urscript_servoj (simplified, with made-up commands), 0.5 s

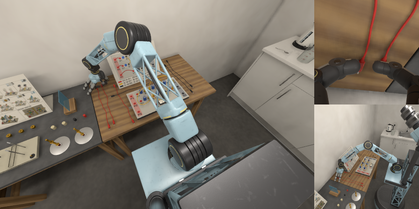R joints -4 56 28 78 -29 42 -65, 859 315 28, 17 12 -98, -26 96 7, 20, tips 0 -23 158, 30 122 159, 0 20 160, -30 124 157. Torso joints 510. Base. Camera 4 173 790, 51 -24 -83, -43 -90 0
servoj([-0.0737, 0.9710, 0.4843, 1.3531, -0.5114, 0.7298, -1.1430])
rq_move(222)
set_thumb([0.000, -0.023, 0.158])
set_index([0.030, 0.122, 0.159])
set_middle([0.000, 0.020, 0.160])
set_ring([-0.030, 0.124, 0.157])
set_torso([0.510])
set_base([0.000, 0.000, 0.0000])

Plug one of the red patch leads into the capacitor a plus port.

servoj([-0.0711, 1.0018, 0.4875, 1.3563, -0.5436, 0.7020, -1.1226])
set_index([0.030, 0.126, 0.155])
set_ring([-0.030, 0.125, 0.157])
set_base([0.000, 0.000, -0.0003])
